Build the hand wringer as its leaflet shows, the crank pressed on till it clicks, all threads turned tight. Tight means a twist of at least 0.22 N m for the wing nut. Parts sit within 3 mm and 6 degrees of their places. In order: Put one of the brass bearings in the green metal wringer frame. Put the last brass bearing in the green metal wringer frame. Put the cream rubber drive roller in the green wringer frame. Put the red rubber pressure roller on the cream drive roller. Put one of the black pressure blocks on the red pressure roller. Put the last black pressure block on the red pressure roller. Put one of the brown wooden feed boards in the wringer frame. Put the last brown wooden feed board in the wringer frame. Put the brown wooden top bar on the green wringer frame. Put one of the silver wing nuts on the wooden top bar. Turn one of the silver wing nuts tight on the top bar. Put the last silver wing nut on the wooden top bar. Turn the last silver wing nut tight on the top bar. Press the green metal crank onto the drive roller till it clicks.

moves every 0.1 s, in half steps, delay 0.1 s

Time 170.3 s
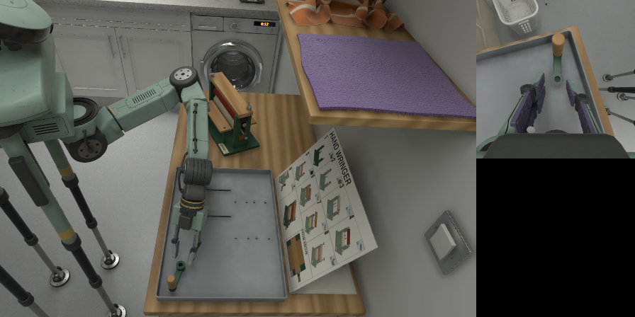C545 R477710358487587451403500525037e469648476

R494528487
R495522488
R498514491
R499508496
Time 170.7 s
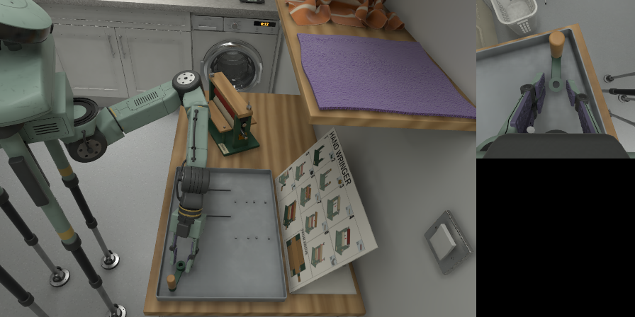C545 R476715355487587452403500525037e471650474

hold
hold
R500500500500500500463
hold
hold
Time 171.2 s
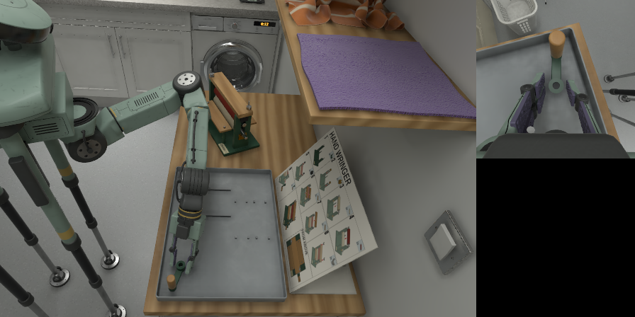C545 R476715355487587452403500525034e471650474

hold
hold
hold
hold
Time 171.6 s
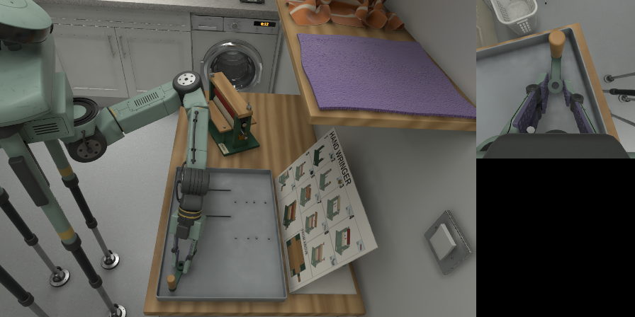C545 R476715355487587452403500525025e471650474

hold
hold
hold
R500488500e497488500
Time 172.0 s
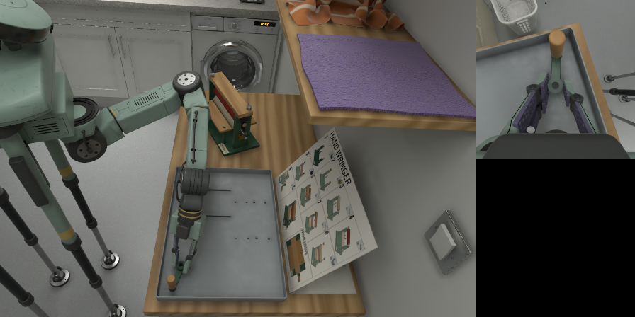C545 R476715355487587452403500525024e471650474

R500472500
R500450500
R500438500
R501448501e491478502
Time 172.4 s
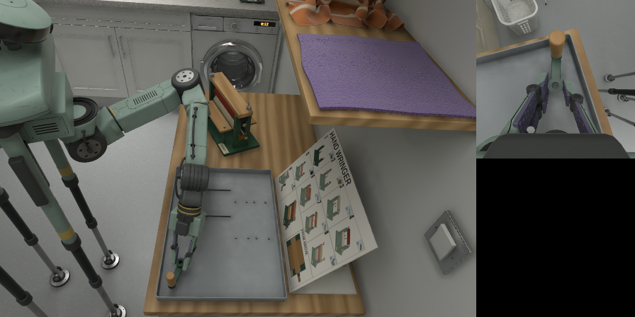C545 R476709355488587452403500525024e470647474

R500466500
R500484500
R500494500
hold
